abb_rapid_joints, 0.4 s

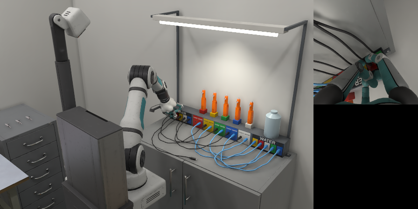R joints -34 40 82 -23 37 46, 690 350 41, 46 2 -89, 89 6 46, 39, tips 0 28 100, 9 -2 144, 16 22 108, -16 22 108, -9 -2 144. Torso joints 528. Base. Camera -586 -856 875, 63 67 -39, 72 -70 -3
MoveAbsJ [-33.6,39.6,82.2,-23.0,36.6,46.0], vmax, fine, tool0;
g_MoveTo 38.9;
Set_thumb [0.0,28.3,100.3];
Set_index [9.0,-1.7,143.8];
Set_middle [16.1,21.7,108.1];
Set_ring [-16.1,21.8,108.0];
Set_little [-8.8,-1.8,143.6];
Set_torso [528.4];
Set_base [0.0,0.0,0.0];

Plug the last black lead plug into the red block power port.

MoveAbsJ [-33.5,39.6,82.5,-26.5,33.8,48.6], vmax, fine, tool0;
Set_thumb [0.0,28.1,99.7];
Set_index [-12.9,3.6,127.2];
Set_middle [16.2,21.7,108.8];
Set_ring [-16.2,22.0,108.1];
Set_little [12.9,3.5,127.0];
Set_base [0.1,0.0,0.0];
